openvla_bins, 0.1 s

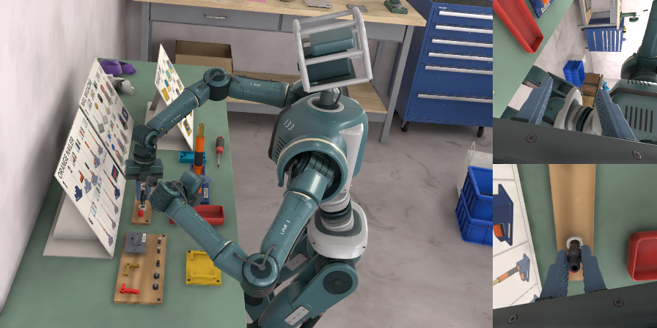R -322 98 2025, -11 87 49, 96 -3 28, 17. L -125 69 1778, 36 -5 93, 51 -83 -24, 55. Base. Camera 1961, 11 -87 -48

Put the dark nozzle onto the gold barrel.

133 113 124 128 120 123 1 128 128 128 128 128 128 128 128 128 128
